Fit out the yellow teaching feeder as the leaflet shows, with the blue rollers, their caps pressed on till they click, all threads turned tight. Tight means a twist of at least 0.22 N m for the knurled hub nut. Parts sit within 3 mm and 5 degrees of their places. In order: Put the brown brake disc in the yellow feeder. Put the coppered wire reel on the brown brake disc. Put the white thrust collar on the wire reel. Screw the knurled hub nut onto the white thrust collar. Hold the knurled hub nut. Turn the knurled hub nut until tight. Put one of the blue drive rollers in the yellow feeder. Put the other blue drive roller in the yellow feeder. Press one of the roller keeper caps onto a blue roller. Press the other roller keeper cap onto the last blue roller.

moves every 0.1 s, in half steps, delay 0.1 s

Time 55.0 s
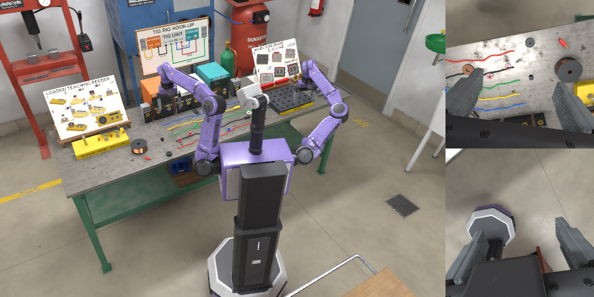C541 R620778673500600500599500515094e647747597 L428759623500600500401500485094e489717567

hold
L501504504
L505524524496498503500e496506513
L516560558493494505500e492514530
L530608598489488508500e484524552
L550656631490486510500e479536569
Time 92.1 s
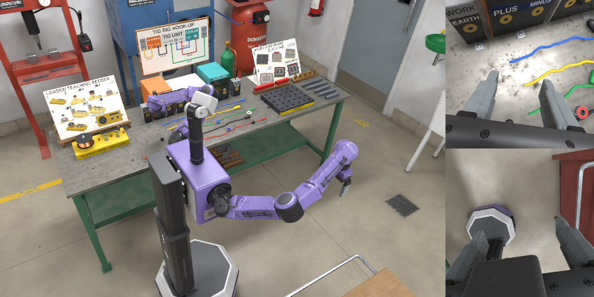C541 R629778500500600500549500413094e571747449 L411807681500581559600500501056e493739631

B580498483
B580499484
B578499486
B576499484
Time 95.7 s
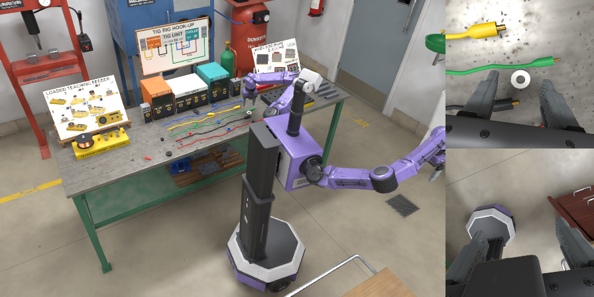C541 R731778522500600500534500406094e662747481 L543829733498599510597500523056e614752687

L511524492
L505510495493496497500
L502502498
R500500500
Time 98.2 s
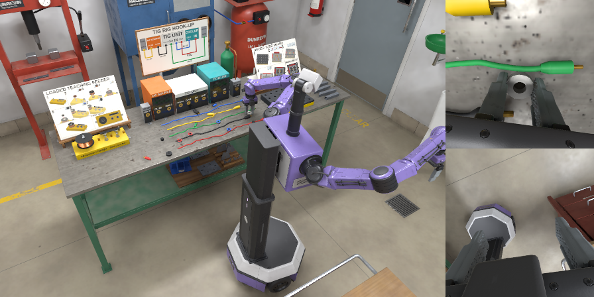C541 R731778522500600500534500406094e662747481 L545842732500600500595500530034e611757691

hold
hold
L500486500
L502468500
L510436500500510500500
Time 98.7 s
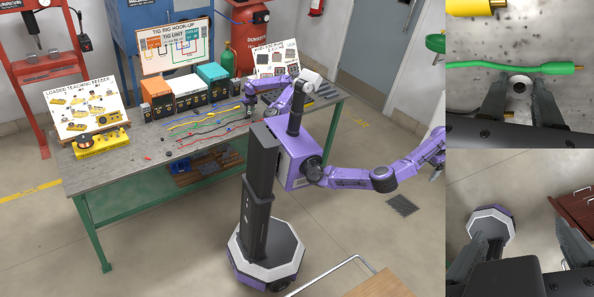C541 R731778522500600500534500406094e662747481 L545841732500600500595500530034e612756690

R500500500 L518412500500522500500e516466468
R500500498 L530392506500536500500e522462459
L536386515500544500500e517462460
R500500500 L536388526500546500500e505460464
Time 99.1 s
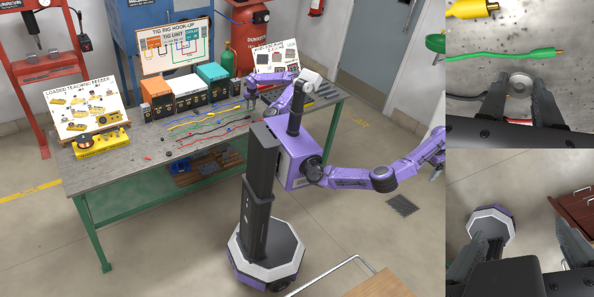C541 R731778522500600500534500406094e662747481 L548826732500600500599500517034e615749684

L531398533500544500500e495462474
L523420532498536500500e491470485
L515444526498526500500e490478492
L507472515e491488498
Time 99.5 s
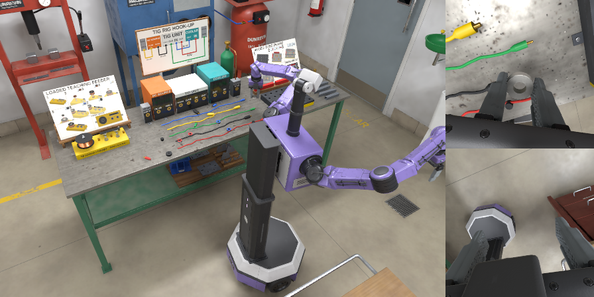C541 R731777522500600500534500406094e662747481 L553809738499600500600501492034e614744680

Le496496499
L500496502
hold
L502500502
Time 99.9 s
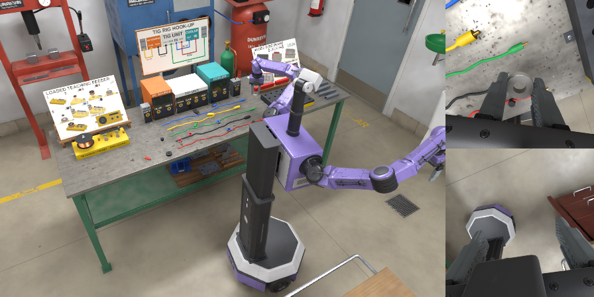C541 R731778522500600500534500406094e662747481 L554807739500600500599500488034e613743680

hold
B498500501
B493500502
B487500503
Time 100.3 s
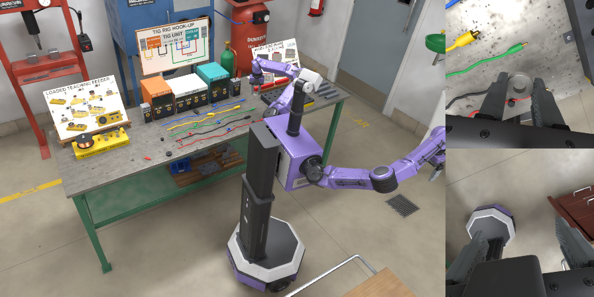C541 R731778522500600500534500406094e661747481 L554807739499600500599501488034e612743680

B481500504
B476500504
B471500505
B466500506
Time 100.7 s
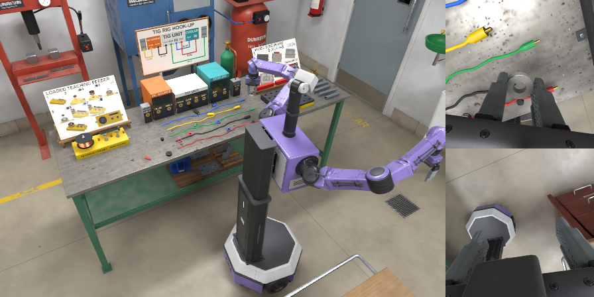C541 R724778521500600500535500406094e654747479 L544807736499600500599500489034e603743677

B461500508
B456500509
B451500510
B447499511
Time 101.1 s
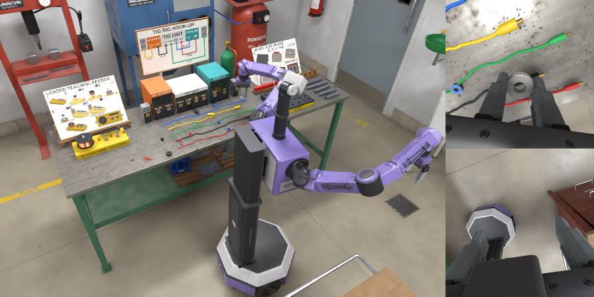C541 R710778518500600500537500407094e640747474 L526807730499600500600501492034e584743672

B443499511
B439499511
B436499510
B433499512
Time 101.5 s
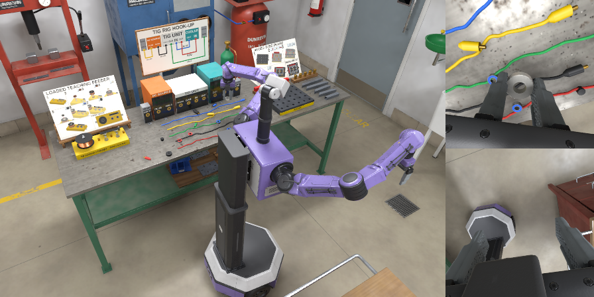C541 R690778515500600500540500408094e620747468 L499807720499600500600501495034e558743663

L498498498 B430499513
B426499513
B424499514
B423499514
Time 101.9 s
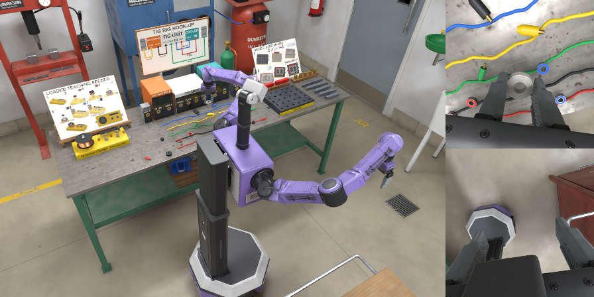C541 R665778509500600500543500410094e597747459 L467807706499600500600501499034e528743652

B422499515
B420499515
B419499515
B419499516
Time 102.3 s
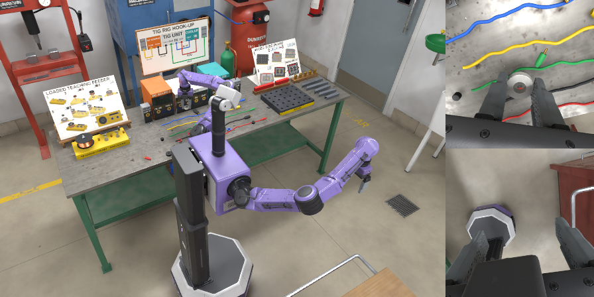C541 R638778501500600500547500412094e572747449 L432807690500600500600500503034e494743638

B419499516
B420499515
B421499515
B422499515
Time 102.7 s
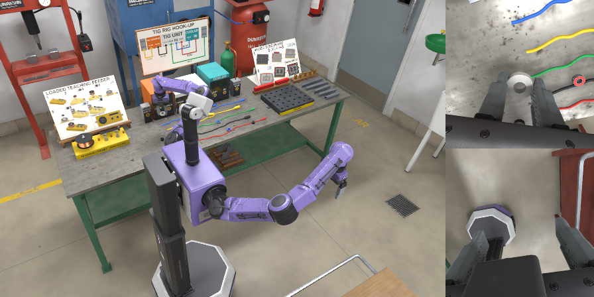C541 R610777492500600500551500414094e547747437 L396807672500600500600500507034e461743623

B423499515
B425499514
B427499514
B430499513
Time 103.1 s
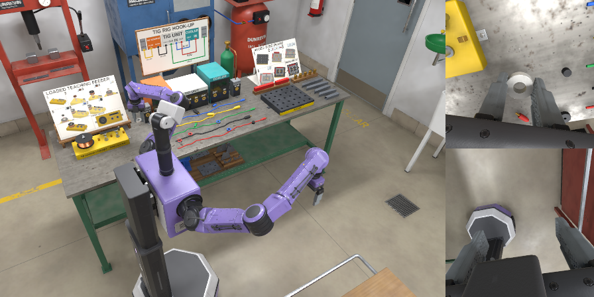C541 R585777482500600500554500416094e524747425 L363807654500600500599500511034e431743608

B433499512
B436499512
B440499511
B444499510
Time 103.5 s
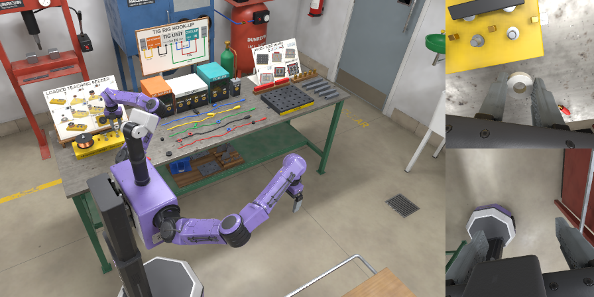C541 R563777473500600500557500418094e505747414 L335807636500600500599500515034e405743593

B448499509
B452499508
B457500507
B462500506
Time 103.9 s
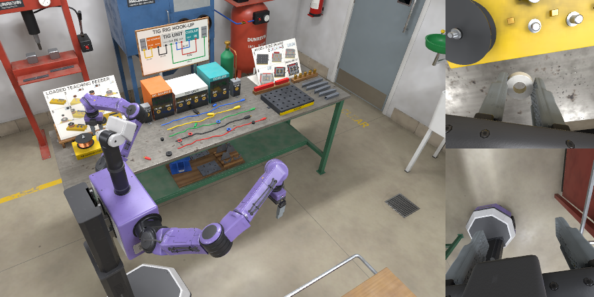C541 R546777466500600500560500420094e490747405 L314807622500600500598500518034e386743582

B467500506
B472500506
B477500504
B483500504
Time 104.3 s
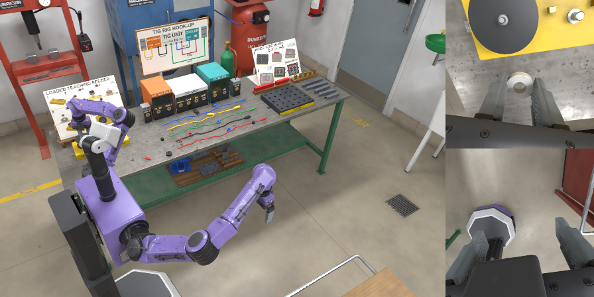C541 R536777460500600500561500420094e482747400 L302807614500600500598500519034e375743575

B489500503
B494500502
hold
hold
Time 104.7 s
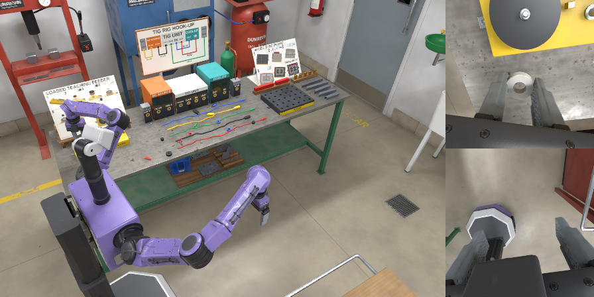C541 R533777459500600500561500421094e479747398 L298807611500600500598500519034e372743573

hold
hold
hold
L498496511500506500500
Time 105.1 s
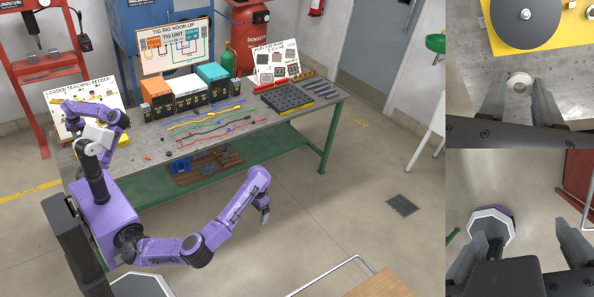C541 R533778459500600500561500421094e480747398 L298807611500600500598500520034e372743573

L497492527500516498500
L495484556500532498500
L491478579502546500500
L488472596502554500500e447502521
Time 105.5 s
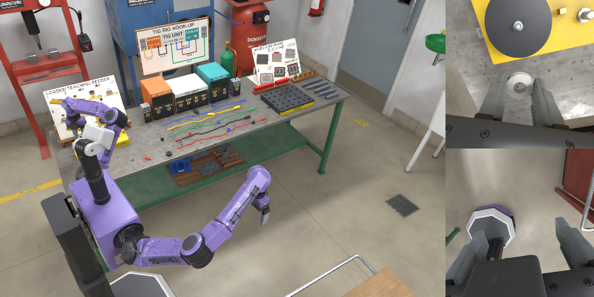C541 R533778459500600500561500421094e480747399 L297804618500600499600500504034e367742574

L488472596502554500500e443506523
L491476579502544500500
L493484556502532500500
L496492529
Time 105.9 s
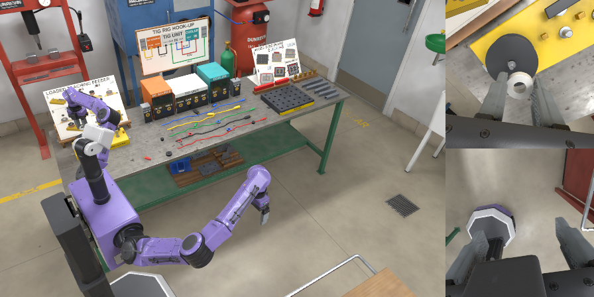C541 R533777459500600500561500421094e480747398 L295800633500600500597499476034e358743578

L498496511502508500500
L500498502
hold
hold
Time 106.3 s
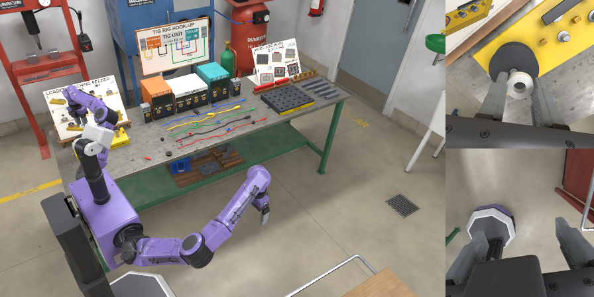C541 R533778459500600500561500421094e480747398 L295800634501600500596500473034e357743578

L497510496
L492522491
L486544482498500502500
L482562479e511526512
L484572483e509532516
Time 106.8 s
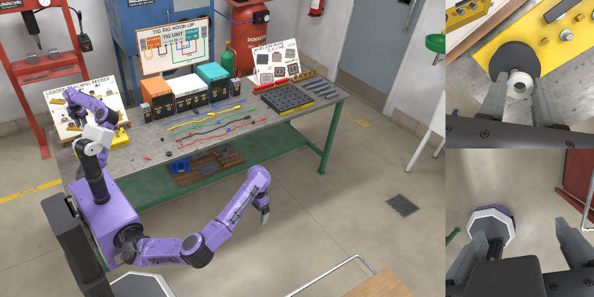C541 R533778459500600500561500421094e480747398 L293804633500600500596500473034e358745579

L490570490e507532515
L497554495e504522511
L500538498e504516507
L500524500e503510505
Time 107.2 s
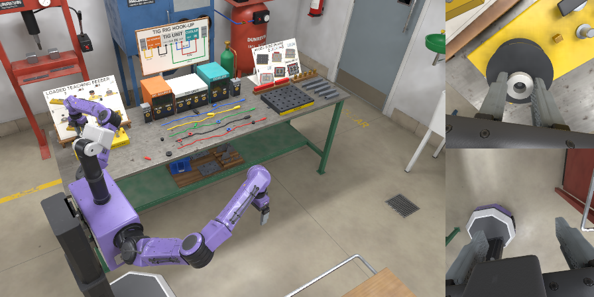C541 R533778459500600500561500421094e480747399 L292816631500600500596500473034e359750582

L500518500
L500512500
hold
hold
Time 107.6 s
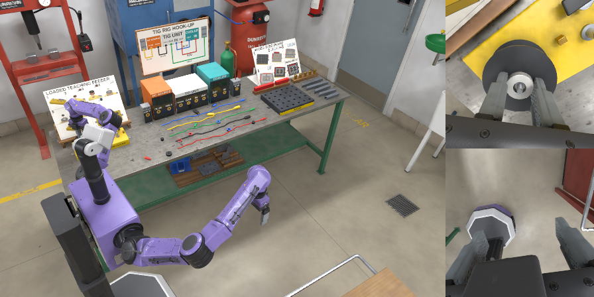C541 R533778459500600500561500421094e480747399 L292819631500600500596500473034e359751582

L500502500500500500516
hold
hold
hold
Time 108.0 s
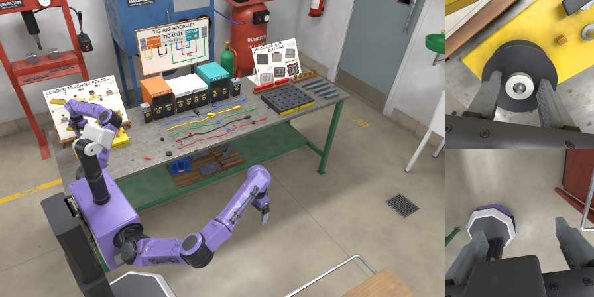C541 R533778459500600500561500421094e480747399 L292819631500600500596500473050e359751582

L500496500
L500484500
L504468499
L525446491500502500500
L550436484500504500500e545468469
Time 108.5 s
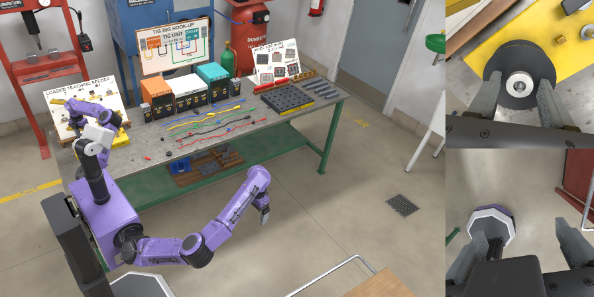C541 R533777459500600500561500421094e480747399 L292816631500600500596500473050e360748581

L584446473500508500500e573472459
L610468468500510500508e592482451
L624494469500512500500e601490445
L629512474498514500500e597500444
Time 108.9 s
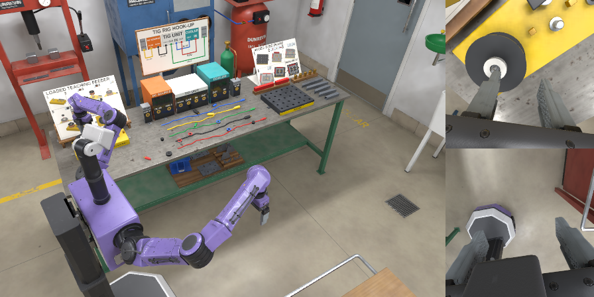C541 R533778459500600500561500421094e480747399 L307807626499600501595501468058e374744573

L624530479498514498500e588510448
L613542484498512498500
L586546489498508498500
L558540495500506498500
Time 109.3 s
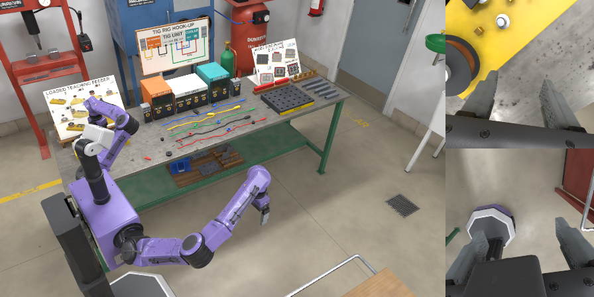C541 R533778459500600500561500421094e480747399 L327812623499600500592501461058e388746564

L528526498
hold
hold
L500500498
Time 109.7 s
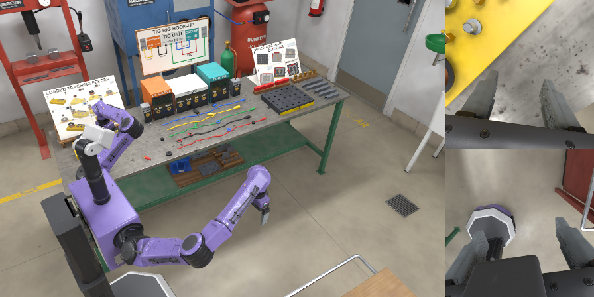C541 R533778459500600500561500421094e480747399 L333817623500600500591500459058e390747563

hold
B500500498
B500500490
B500500474
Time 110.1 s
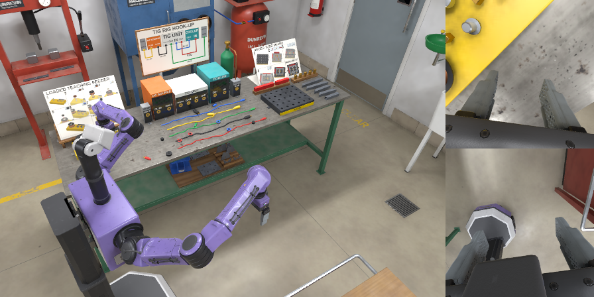C541 R533778458500600500561500420094e479747398 L334817623500600500591500459058e391747563

R501500496 L502498500 B500500455
L506498499 B500500440
B500500432
R499500496 B500500431
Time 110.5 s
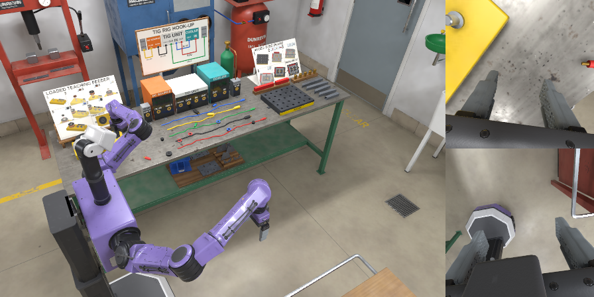C541 R531778433500600500548500412094e469747382 L360817626500600500584500446058e406747558

L500500500 B500500438
B500500451
B500500469
R501500504 L496500501
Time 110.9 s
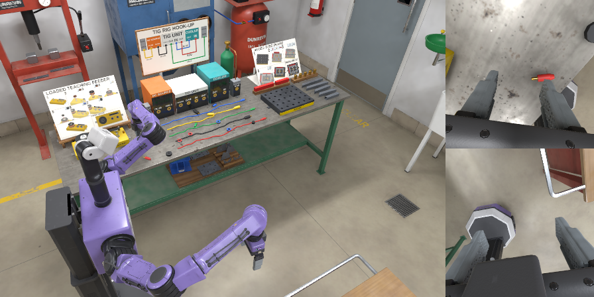C541 R525778409500600500535500406094e456747368 L384816626500600500575500434058e420747552

R501500506 L495502503
L495502503
hold
hold
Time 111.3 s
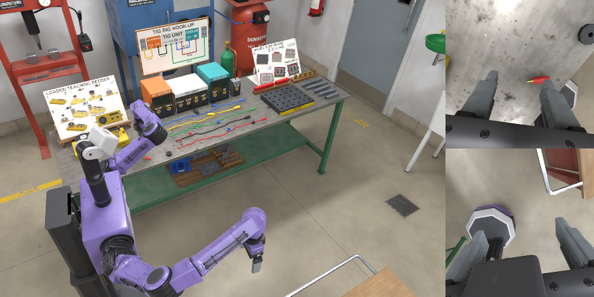C541 R525777410500600500535500406094e456747368 L384817626500600500575500434058e420747552

hold
hold
hold
L512506500500502500500
